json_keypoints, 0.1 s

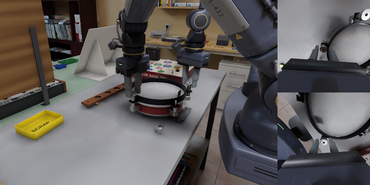R 320 -59 106, 1 0 -100, 93 -37 0, 34. L 457 128 106, 1 0 -100, -20 -98 0, 34. Base. Camera 142 644 369, 45 -80 -40, -87 -50 1
{"right": {"points": [319.0, -59.0, 225.5, 294.8, -48.7, 105.4, 344.6, -68.8, 105.7]}, "left": {"points": [456.5, 128.0, 225.5, 451.9, 101.0, 105.6, 462.9, 154.1, 105.5]}, "base": [0.0, 0.0, 0.000]}

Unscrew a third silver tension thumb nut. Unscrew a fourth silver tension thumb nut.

{"right": {"points": [318.5, -59.0, 225.2, 303.3, -52.7, 105.1, 335.6, -65.6, 105.3]}, "left": {"points": [457.3, 127.9, 225.2, 454.4, 110.9, 105.3, 461.2, 144.4, 105.2]}}
